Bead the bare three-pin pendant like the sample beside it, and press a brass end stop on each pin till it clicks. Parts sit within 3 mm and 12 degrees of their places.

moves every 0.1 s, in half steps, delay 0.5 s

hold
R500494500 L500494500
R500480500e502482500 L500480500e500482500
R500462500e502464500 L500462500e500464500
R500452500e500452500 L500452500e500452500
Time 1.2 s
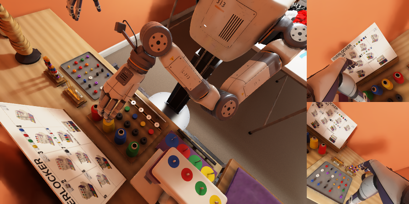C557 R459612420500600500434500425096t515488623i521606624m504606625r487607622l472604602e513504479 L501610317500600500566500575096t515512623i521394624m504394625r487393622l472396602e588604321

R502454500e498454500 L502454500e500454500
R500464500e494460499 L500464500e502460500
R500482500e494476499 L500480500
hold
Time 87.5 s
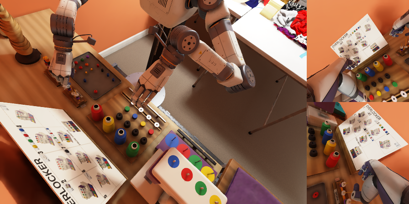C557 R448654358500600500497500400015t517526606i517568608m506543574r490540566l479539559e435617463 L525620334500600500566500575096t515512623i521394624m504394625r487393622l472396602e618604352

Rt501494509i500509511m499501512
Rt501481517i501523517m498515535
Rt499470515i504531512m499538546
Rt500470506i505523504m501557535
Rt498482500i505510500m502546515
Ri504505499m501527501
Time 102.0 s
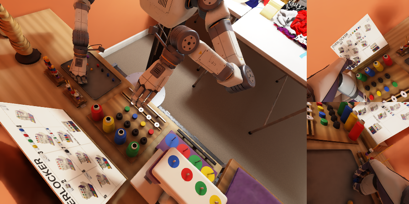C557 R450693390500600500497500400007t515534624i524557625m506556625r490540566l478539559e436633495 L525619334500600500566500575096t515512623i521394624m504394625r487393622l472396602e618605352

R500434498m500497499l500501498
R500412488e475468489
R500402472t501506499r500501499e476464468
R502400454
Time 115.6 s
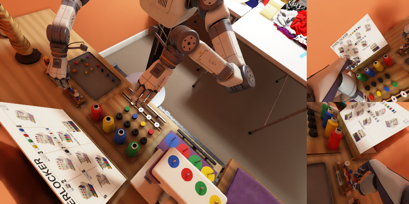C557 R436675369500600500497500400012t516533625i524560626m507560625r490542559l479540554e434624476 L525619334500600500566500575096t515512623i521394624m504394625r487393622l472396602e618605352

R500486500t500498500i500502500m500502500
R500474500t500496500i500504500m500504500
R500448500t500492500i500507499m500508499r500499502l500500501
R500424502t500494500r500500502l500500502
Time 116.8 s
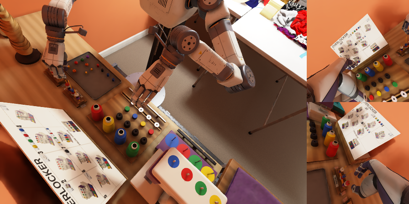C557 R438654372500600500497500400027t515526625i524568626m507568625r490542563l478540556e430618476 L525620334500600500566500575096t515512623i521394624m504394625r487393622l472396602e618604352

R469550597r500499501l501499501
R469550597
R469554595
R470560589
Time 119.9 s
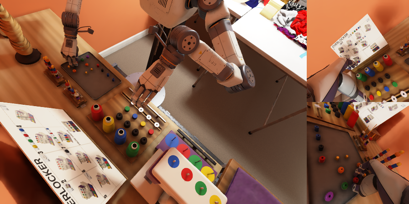C557 R431693420500600500497500400018t515530625i524563626m507563625r490540566l479539560e430620523 L525619334500600500566500575096t515512623i521394624m504394625r487393622l472396602e618605352

Rr500500497l501500497
Ri499495498r500500497
R500500500r500500497l501501497
R498488500
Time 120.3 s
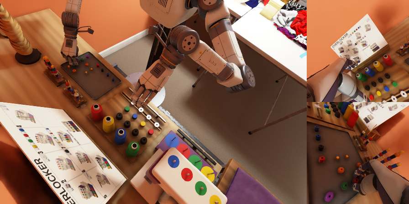C557 R431693420500600500497500400013t515531626i524559626m507559626r490540566l479539560e430620523 L525619334500600500566500575096t515512623i521394624m504394625r487393622l472396602e618605352

R498472500t501508498r500500497l500500498
R501440496t502506498m500498499r500501498l500501498
R506418487
R520414460
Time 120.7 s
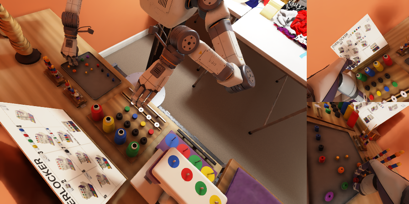C557 R431693420500600500497500400011t515533625i524559626m506559625r490540563l479539557e430620523 L525619334500600500566500575096t515512623i521394624m504394625r487393622l472396602e618605352

R534428432
R545442409
R548448402
R550452400
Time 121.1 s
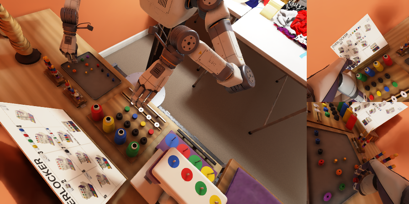C557 R431688420500600500497500400011t514533625i525559626m506559625r490540560l479540554e429618524 L525620334500600500566500575096t515512623i521394624m504394625r487393622l472396602e618605352

R550452402
R550452402
R550452402
R550454400
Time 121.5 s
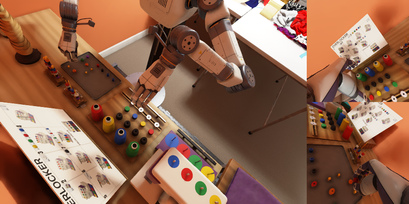C557 R438672406500600500497500400011t515533625i525559626m506559625r490541559l479541554e428619515 L525619334500600500566500575096t515512623i521394624m504394625r487393622l472396602e618605352

R544456401e521486392
R522462400e520476398
R493476402
R472512422
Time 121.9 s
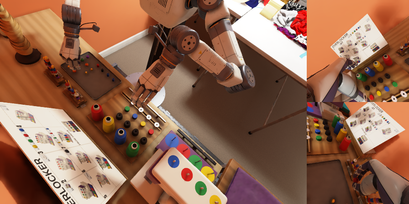C557 R448662387500600500497500400011t515533624i525559626m506559625r490541559l479541554e429623494 L525619334500600500566500575096t515512623i521394624m504394625r487393622l472396602e618605352

R469546447t502508498
R477556477t502509498i498494498
R491544493r500501499
R498524500t502508498l500500499
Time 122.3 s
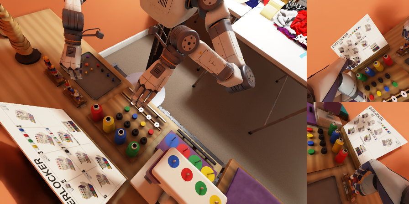C557 R454654367500600500497500400011t515533624i525559626m506559625r490541559l479541554e433621472 L525619334500600500566500575096t515512623i521394624m504394625r487393622l472396602e618605352

Rt502507499i499495499
R500502500l500500501
Rt502507498r500500501
hold
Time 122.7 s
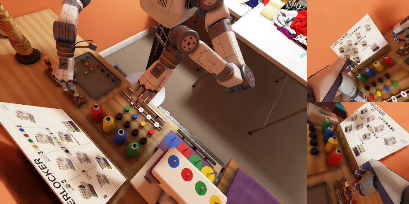C557 R449661357501600500497500400011t515533625i524559626m506559625r490541559l479541554e437620463 L525620334500600500566500575096t515512623i521394624m504394625r487393622l472396602e618605352

R500502502
R500506502
R500508502
R500508500
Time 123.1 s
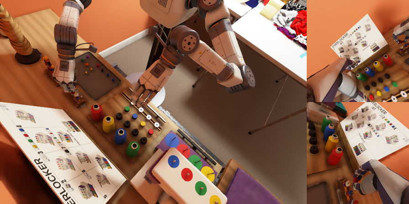C557 R449663357500600500497500400011t515533625i524559626m506559625r490542559l478541553e438621463 L525619334500600500566500575096t515512623i521394624m504394625r487393622l472396602e618605352

R500508500
R500506500
R500506500
R500506500
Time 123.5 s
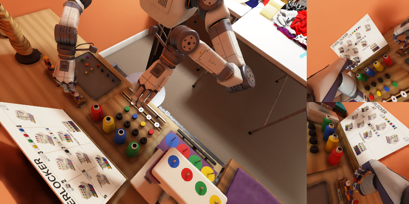C557 R449664358500600500497500400011t515533625i524559626m506559625r490542559l478541554e438622463 L525619334500600500566500575096t515512623i521394624m504394625r487393622l472396602e618605352

R500508500
R500508500
R500508500
hold
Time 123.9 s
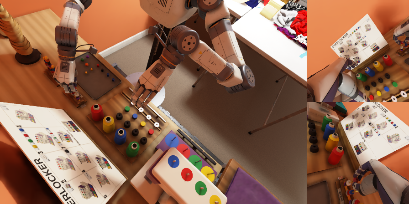C557 R449665358500600500497500400011t515533625i524559626m506559625r490542559l478541554e438622464 L525619334500600500566500575096t515512623i521394624m504394625r487393622l472396602e618605352

hold
hold
R500514500
R500530500
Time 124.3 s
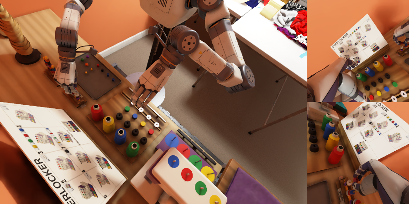C557 R449667358500600500497500400011t515533625i524559626m506559625r490542559l478541554e438623464 L525619334500600500566500575096t515512623i521394624m504394625r487393622l472396602e618605352

R500540502
R498538500
R500524500
hold
hold
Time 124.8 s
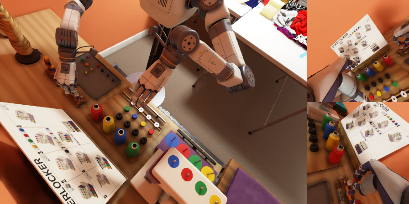C557 R449667358500600500497500400011t515533625i524559626m506559625r490542559l478541554e439623464 L525619334500600500566500575096t515512623i521394624m504394625r487393622l472396602e618605352

hold
Rt501503499i499497499m500499500
R498498500t499500500i500499500m500499500
R498488500t500498500i500502500m500502500
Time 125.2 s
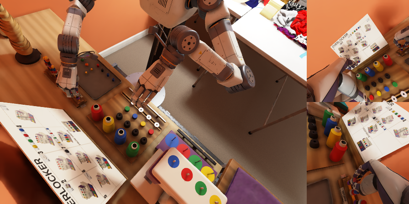C557 R449675358500600500497500400011t515533625i524559626m506559625r490542560l478541554e440626464 L525619334500600500566500575096t515512623i521394624m504394625r487393622l472396602e618605352

R498474502t500496500i500504500m500505500
R500446500t500492500i500510500m500509500r500499502l500499501
R502422502t500495500i499508499m500507500r500498503l500500502
R507404507i499504499r500499505l500500502e474462498
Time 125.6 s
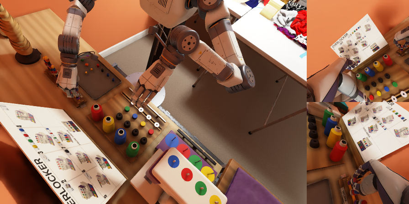C557 R449675358500600500497500400011t515533625i524559626m506559625r490542559l478541554e441626464 L525619334500600500566500575096t515512623i521394624m504394625r487393622l472396602e618605352

R515404520l500500502
R528438548i500499500r500500502
R534480575r500500502l500500502
R506520590
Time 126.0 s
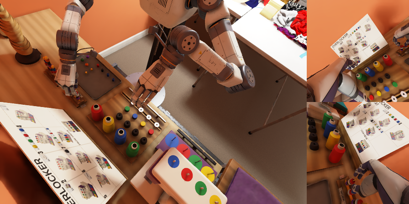C557 R449668358500600500497500400025t515526625i524566626m506566625r490541561l478540555e439624464 L525619334500600500566500575096t515512623i521394624m504394625r487393622l472396602e618605352

R473540591l501499502
R447550590
R444552587
R442550585
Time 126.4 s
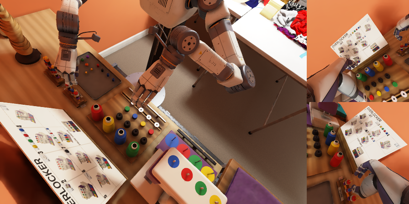C557 R452653362500600499497499400028t515525625i523568625m506568625r490540565l478540557e434619466 L525620334500600500566500575096t515512623i521394624m504394625r487393622l472396602e618604352

R444550585
R444552583
R449558578
R462570557e500494557
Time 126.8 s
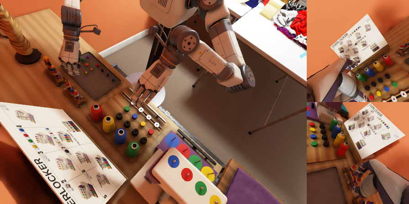C557 R448660382500600500497500400027t515525625i523568625m506568625r490540566l479539559e430622484 L525619334500600500566500575096t515512623i521394624m504394625r487393622l472396602e618604352

R477578533
R492566513
R497546504
R500520500
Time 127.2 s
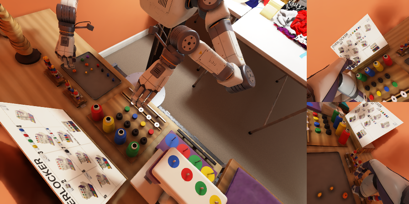C557 R437670398500600500497500400027t515525625i523568625m506568625r490540566l479539559e428622503 L525619334500600500566500575096t515512623i521394624m504394625r487393622l472396602e618604352

hold
hold
R500514498
R500530498
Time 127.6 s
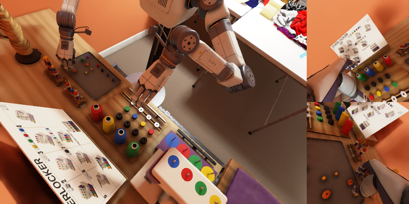C557 R433682405501600500497500400027t515525625i523568625m506568625r490540566l479539559e429623510 L525619334500600500566500575096t515512623i521394624m504394625r487393622l472396602e618605352

R500538498
R500532500
R500524500
R500516500
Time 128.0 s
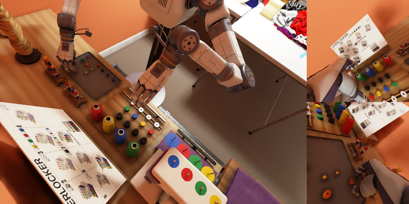C557 R433685405500600500497500400027t515525625i523568625m506568625r490540566l479539559e430624510 L525619334500600500566500575096t515512623i521394624m504394625r487393622l472396602e618605352

R500508500
hold
Rt500501500
hold
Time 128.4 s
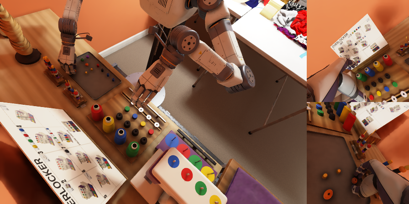C557 R433692405500600500497500400027t515525625i523568625m506568625r490540566l479539559e431626509 L525619334500600500566500575096t515512623i521394624m504394625r487393622l472396602e618605352

hold
Rt500506500i500495500m500495500
hold
Rt500506500i500494500m500495500
Rt500506500i500495500m500495500
Rt500506500i500494500m500495500
Rt500502499i500499500m500495500
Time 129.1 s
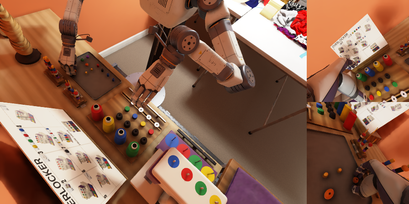C557 R433693405500600500497500400027t515526625i523568625m506568625r490540566l479539559e432627509 L525619334500600500566500575096t515512623i521394624m504394625r487393622l472396602e618605352

Rt501504499i500498499m500499500
Rt501509498i499496499m500499499r500500499
Rt501511497i499494498m500498498r500500497l500500497
Rm500497498
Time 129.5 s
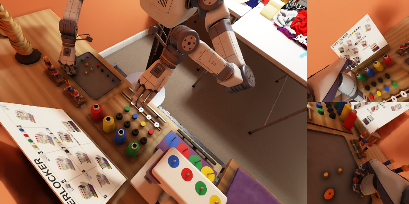C557 R433693405500600500497500400015t515531625i524561626m506562625r490540566l479539559e432627509 L525619334500600500566500575096t515512623i521394624m504394625r487393622l472396602e618605352

Rr500500497
Rr500500497l501501498
R500494500t502506499i499495499m500498500r500500497l501501498
R500482500l500501498
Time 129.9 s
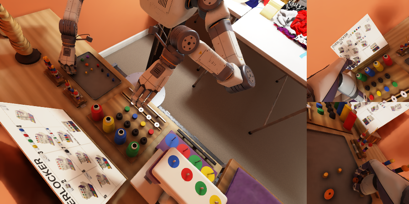C557 R433693405500600500497500400012t515533625i524560626m506559626r490540566l479539559e432627509 L525619334500600500566500575096t515512623i521394624m504394625r487393622l472396602e618605352

R500458498m500498499r500501498
R501432496
R508414483
R522412459
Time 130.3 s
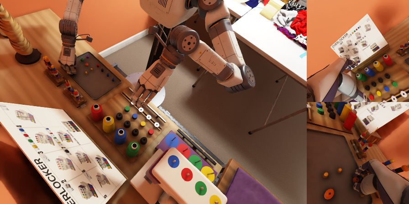C557 R433693405500600500497500400011t514534625i524560626m506559625r490540562l479540556e432627509 L525619334500600500566500575096t515512623i521394624m504394625r487393622l472396602e618605352

R537420436
R545426421
R548432418
R548434416
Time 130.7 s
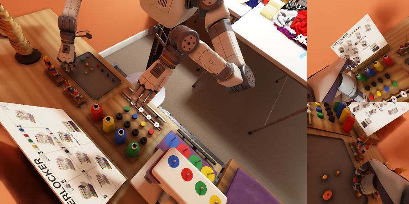C557 R433686404500600500497500400011t514533625i524560626m506559625r490541560l479541554e430624510 L525619334500600500566500575096t515512623i521394624m504394625r487393622l472396602e618605352

R546434415
R540436413
R516450415e510476411
R483474419e510474425
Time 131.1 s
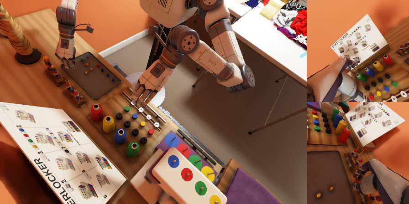C557 R439670394500600500497500400011t514533625i524560626m506559625r490541560l479541554e428623500 L525619334500600500566500575096t515512623i521394624m504394625r487393622l472396602e618605352

R465496435
R469512459
R484516484t502508498i499494498
R495510495
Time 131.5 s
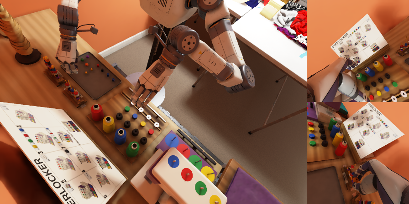C557 R448657377500600500497500400011t514533625i524560626m506559625r490541560l479541554e430622481 L525619334500600500566500575096t515512623i521394624m504394625r487393622l472396602e618605352

Rt502507498i499495498
hold
hold
R500502502
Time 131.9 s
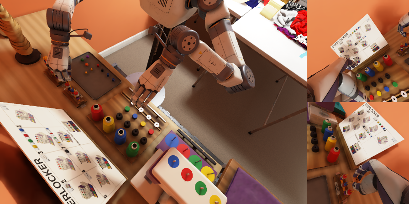C557 R443654364501600500497501400011t514533625i524560626m506559625r490541560l479541554e432618469 L525620334500600500566500575096t515512623i521394624m504394625r487393622l472396602e618605352

R500504502
R500506502
R500508502
R500508500
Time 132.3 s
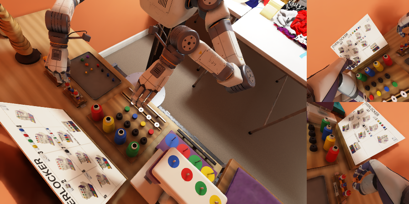C557 R443655363500600500497500400011t514534625i524560626m506559625r490541560l479541554e433618469 L525619334500600500566500575096t515512623i521394624m504394625r487393622l472396602e618605352

R500508500
R502506500
R502506500
R500508500
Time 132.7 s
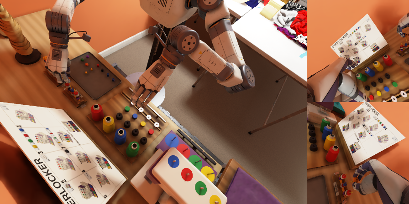C557 R443656364500600500497500400011t515534625i524560626m506559625r490541560l479541554e433619469 L525619334500600500566500575096t515512623i521394624m504394625r487393622l472396602e618605352

R500508500
R500508500
hold
hold
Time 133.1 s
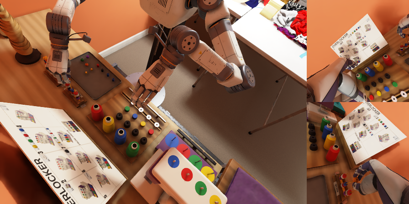C557 R443657364500600500497500400011t515534625i524560626m506559625r490541560l479541554e433619469 L525619334500600500566500575096t515512623i521394624m504394625r487393622l472396602e618605352

hold
R500506500
R500518500
R500534500
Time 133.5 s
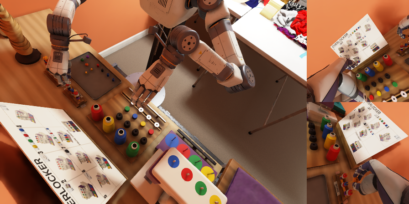C557 R443659364500600500497500400011t515534625i524560626m506559625r490541560l479541554e433620469 L525619334500600500566500575096t515512623i521394624m504394625r487393622l472396602e618605352

R500546500
R500554500
R500554500
R500542500
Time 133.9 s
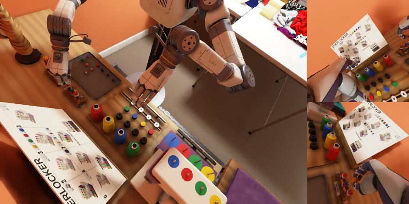C557 R443660364500600500497500400011t515534625i524560626m506559625r490541560l479541554e433620469 L525619334500600500566500575096t515512623i521394624m504394625r487393622l472396602e618605352

R500528500
R500514500
hold
hold
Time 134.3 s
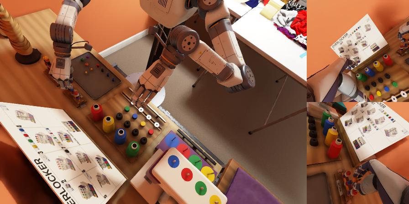C557 R443669364500600500497500400011t515534625i524560626m506559625r490541560l479541554e435623470 L525619334500600500566500575096t515512623i521394624m504394625r487393622l472396602e618605352

hold
Rt501504499i499497499m500499500
R500496500t501500500i500499500m500499500
R500488500t500498500i500502500m500502500
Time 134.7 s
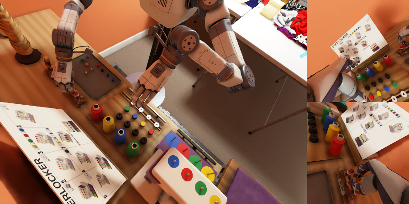C557 R443674364500600500497500400011t515534625i524560626m506559625r490541560l479541554e437625470 L525619334500600500566500575096t515512623i521394624m504394625r487393622l472396602e618605352

R500474500t500496500i500504500m500505500
R500448500t500493500i500507500m500508500r500500502l500499501
R500422502t500495499m500506500r500499504l500498503
R507406509i499503499m500502500r500499505l500499504e474464500
R519408523i499500499r500499503l500500504e475466509
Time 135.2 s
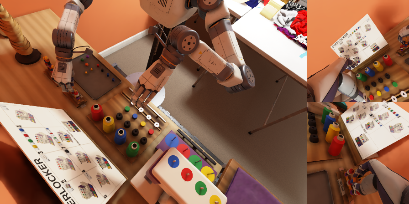C557 R443674364500600500497500400012t515533625i524560626m506560625r490541560l479541554e437625470 L525619334500600500566500575096t515512623i521394624m504394625r487393622l472396602e618605352

R540442546t501500500r500500502l501500502e480488530
R559482569e487510549
R569522582t500501500r499500501l500500501
R568538580
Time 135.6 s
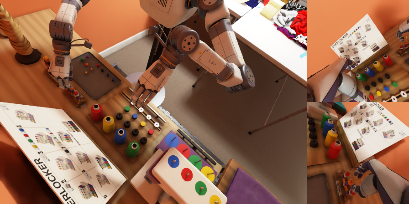C557 R443665364500600500497500400025t514527625i525567626m506567625r491541562l478540555e435622470 L525619334500600500566500575096t515512623i521394624m504394625r487393622l472396602e618605352

R568548578
R568550576
R566550576
R566552576
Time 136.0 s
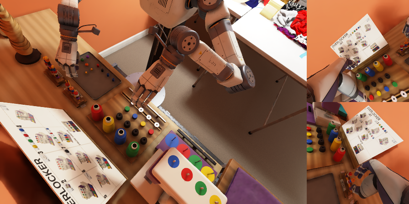C557 R450653372500600500497500400025t515526624i524567625m506566625r491540565l479539559e431620475 L525620334500600500566500575096t515512623i521394624m504394625r487393622l472396602e618605352

R564554575
R561560571
R544570550
R526576530e520520531
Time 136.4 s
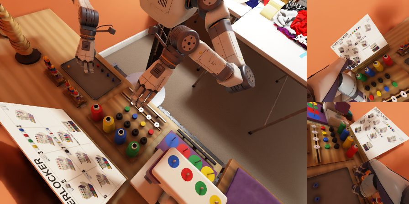C557 R465662389500600500497500400025t515527624i524567625m506566625r490540566l478539560e432626487 L525619334500600500566500575096t515512623i521394624m504394625r487393622l472396602e618605352

R509566511
R502544502
R500522500
hold
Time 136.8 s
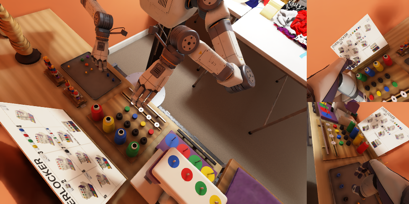C557 R478673404500600500497500400025t515527624i524567625m506566625r490540566l478539560e436633499 L525619334500600500566500575096t515512623i521394624m504394625r487393622l472396602e618605352

hold
hold
hold
hold
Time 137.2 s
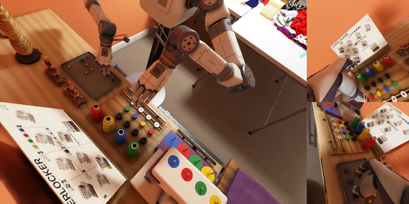C557 R480684406500600500497500400025t515527624i524567625m506566625r490540566l478539560e440637503 L525620334500600500566500575096t515512623i521394624m504394625r487393622l472396602e618604352

R500516500t500502500m500499500
R500530500t501506499i500498500m500497499r500501498l501500498
R500538500t500501500i500501500m500499500r500501500l501500500
R500532500t500504499i500498500m500498500r500500499l500500499
R500524500t500499500i500501500m500501500r500500501l500500501
R502516500t500504500i500498500m500498500r500500499l500500499
R500508498t500497501m500501501r500500501l500500501
